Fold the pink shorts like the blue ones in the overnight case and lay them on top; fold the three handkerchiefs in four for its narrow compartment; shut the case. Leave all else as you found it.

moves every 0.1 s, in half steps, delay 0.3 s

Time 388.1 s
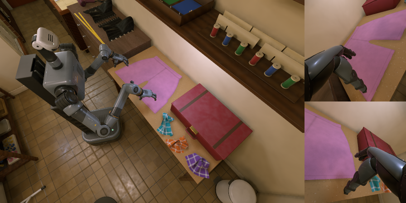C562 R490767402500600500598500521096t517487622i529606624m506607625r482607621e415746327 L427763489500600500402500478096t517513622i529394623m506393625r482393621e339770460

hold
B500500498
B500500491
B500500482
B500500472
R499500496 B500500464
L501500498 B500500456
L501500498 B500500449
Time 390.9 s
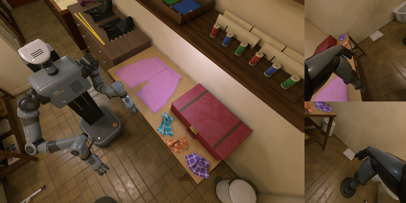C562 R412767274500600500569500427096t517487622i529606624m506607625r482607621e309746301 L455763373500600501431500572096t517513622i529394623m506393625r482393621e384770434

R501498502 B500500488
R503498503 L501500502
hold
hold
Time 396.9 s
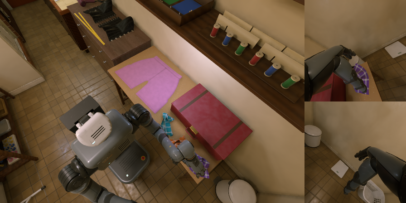C562 R495748191499600500573501432096t517487622i529606623m506607625r482607621e422764229 L564747266500600500427500568096t517513622i529394623m506393625r482393621e510765332

B529500505
B523500504
B516500503
B509500502
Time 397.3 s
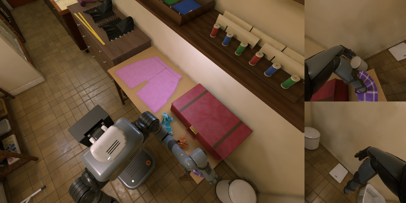C562 R512748180499600500575501433096t517487622i529606623m506607625r482607621e437764216 L579748257500600500425500566096t517513622i529394623m506393625r482393621e523765321

L497498503 B503500502
B500500506
B500500513
B501500521
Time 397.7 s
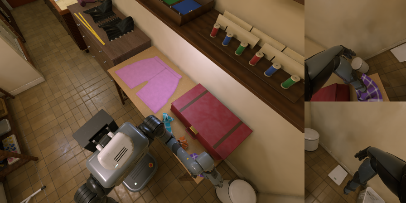C562 R519748175499600500575501434096t517487622i529606623m506607625r482607621e444764211 L585748253500600500425500566096t517513622i529394623m506393625r482393621e528765317

B502500528
B503500536
R501500502 L501500502 B503500542
B503500548
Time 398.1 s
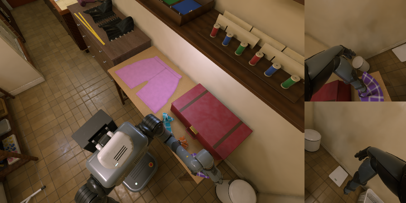C562 R522747178500600500577500437096t517487622i529606623m506607625r482607621e447764211 L586747258500600500422500563096t517513622i529394623m506393625r482393621e527765319

B504500554
L499500502 B505500559
R502500501 B505500565
B505501569
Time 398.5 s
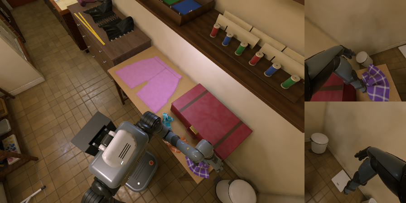C562 R537747187499600500585501447096t517487622i529606623m506607625r482607621e458764210 L590747275500600500415500553096t517513622i529394623m506393625r482393621e524765328

L499498502500498500500 B505501574
B506501576
B506501579
B506501581
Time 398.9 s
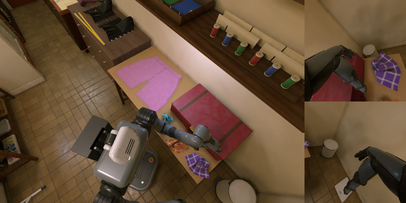C562 R557747204499600500593501464096t517487622i529606623m506607625r482607621e475764212 L592747301500600500406500535096t517513622i529394623m506393625r482393621e517765340

L498500499 B506501583
L498500501 B506501583
B506501582
B506501581
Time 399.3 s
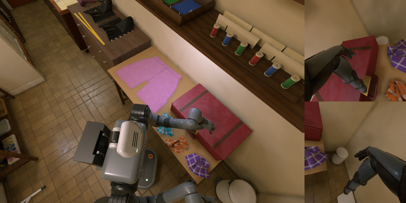C562 R576747231499600500599501488096t517487622i529606623m506607625r482607621e494764218 L587747333500600500401500511096t517513622i529394623m506393625r482393621e505765353

B506501580
B506501578
B505501575
B505501571
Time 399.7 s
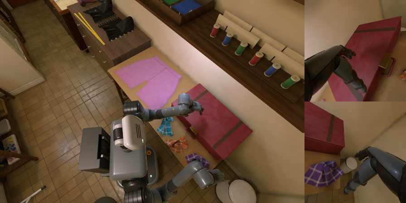C562 R589747263499600500599501513096t517487622i529606623m506607625r482607621e513764230 L574747364500600500401500486096t517513622i529394623m506393625r482393621e489765363

B505501567
L501500498 B505501562
B504501557
B503501552
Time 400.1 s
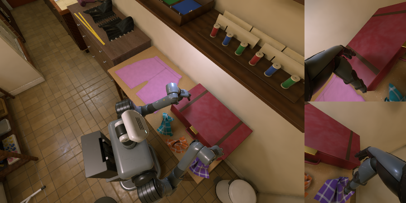C562 R593747294500600499593501536096t517487622i529606623m506607625r482607621e527764245 L555747390500600500407500463096t517513622i529394623m506393625r482393621e473765369

B503501546
B503501540
R501500498 B502501532
L502500499 B502501525
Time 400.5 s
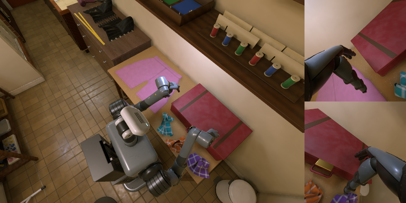C562 R592747318500600499586501552096t517487622i529606623m506607625r482607621e535764258 L537747405500600500415500447096t517513622i529394623m506393625r482393621e460765370

B501501518
R501500496 L502498499500502500500 B500501510
hold
hold
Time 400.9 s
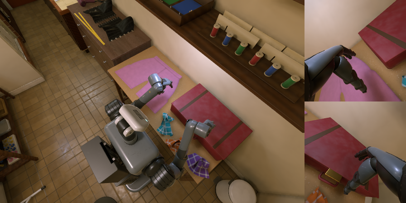C562 R589747332500600499580501560096t517487622i529606623m506607625r482607621e539764266 L525747413500600500421500439096t517513622i529394623m506393625r482393621e452765370

hold
hold
R487506494507500490500t500501500i500499500m500499500r500499500e487510459 B500500500
R476514489517500478500t500506502i499494501m500493500r501493500e462520424
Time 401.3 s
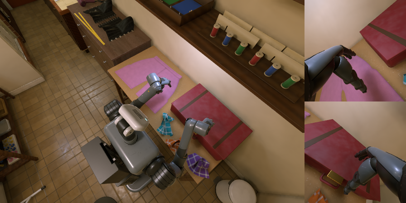C562 R588747334500600499579500562096t517487622i529606623m506607625r482607621e539764267 L524747414500600500421500438096t517513622i529394623m506393625r482393621e451765370

R471516485520500475500t500511502i499489501m500488500r501488500e443520417
R470516487520500475500t500514501i499486501m500488500r501489500e437514417
R470516487520502475500t500512500i499488500m500488500r501488500
R472518488520502475500t500509499i499489500m500488500r501488500
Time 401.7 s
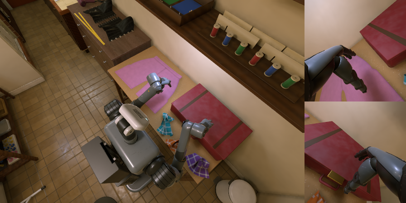C562 R586749333508600505578490561096t517489622i529603624m506605625r482604621e536767259 L524747414500600500422500438096t517513622i529394623m506393625r482393621e451765370

R472518488522500475500t500510500i499489500m500488500r501488500
R472518488522500475500t500512500i499490500m500489500r501489500
R472520488520500475500t500510500i500496500m500499500r500495500
R474520488520500475500t500499500i500499500m500499500
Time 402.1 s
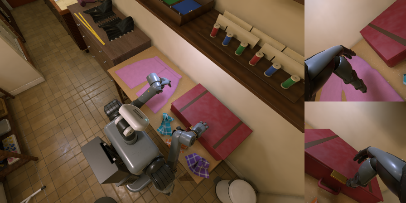C562 R580752331527594520574466558067t517505624i527587625m506589625r484588621e521768241 L524747414500600500422500438096t517513622i529394623m506393625r482393621e451765370

R481524492519500476500t500502500i500498500m500497500r500498500
R488528497517500478500t500509499i499493499m500495499
R492530498517502478500t500501500i500498500m500498500e418476495
R492530498517502476500t500505500i500497500m500497500e427478502
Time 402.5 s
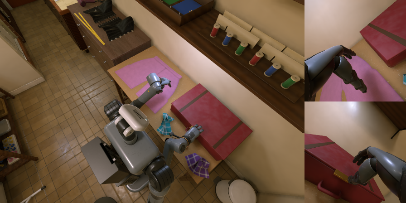C562 R575756329544583534566444551049t517515624i526579625m506581625r485579621e504763225 L524747414500600500422500438096t517513622i529394623m506393625r482393621e451765370

R490532499517500478500t500497500i500503500m500500501e460482493
R489536501513498483500i500502500e520488468
R494536500513498483500m500501500e572492446
R496532499516500480500e594494448
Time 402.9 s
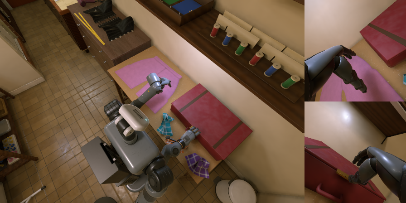C562 R572761328558569544555427542041t517518624i526575625m506577624r485577621e487757222 L524747414500600500422500438096t517513622i529394623m506393625r482393621e451765370

R494530498519500478500e585496466
R492528500519498478500e565500484
R492520500513498485500e541502495
hold
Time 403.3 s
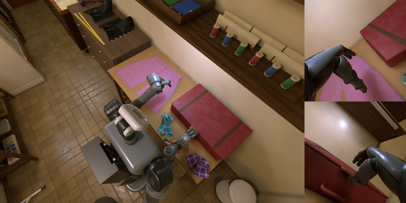C562 R570768328567555550543416534044t517517623i526577625m506577625r485577621e498755213 L524747414500600500422500438096t517513622i529394623m506393625r482393621e451765370

R500502500
R500500500500500500500
hold
hold
